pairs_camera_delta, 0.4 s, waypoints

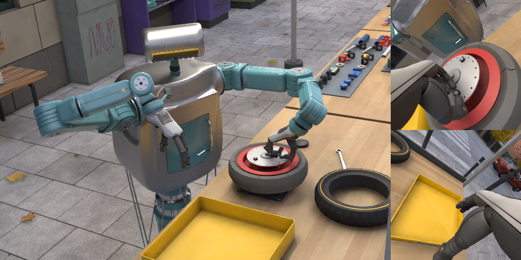R -62 74 1578, 8 89 44, 61 31 -73, 96, tips 15 -12 123, 21 106 124, 4 106 125. L 284 98 1811, 6 90 44, 91 12 -39, 8, tips 18 -30 106, 18 -64 107, 7 -43 74. Base. Camera 1020, -8 -90 -44

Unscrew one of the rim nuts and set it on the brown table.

R: position x=+0 y=+0 z=+0 rotation rx=+0.1 ry=+0.1 rz=-0.1 thumb thumb_x=+0 thumb_y=+0 thumb_z=+0 index index_x=+0 index_y=+0 index_z=+0 | L: position x=-1 y=+0 z=+2 rotation rx=+3.5 ry=+43.0 rz=+20.3 grip=+1 thumb thumb_x=-1 thumb_y=+1 thumb_z=+0 index index_x=+0 index_y=+0 index_z=+0 middle middle_x=+0 middle_y=+0 middle_z=+0 | base forward=+0 left=+0 turn_left=+0.0
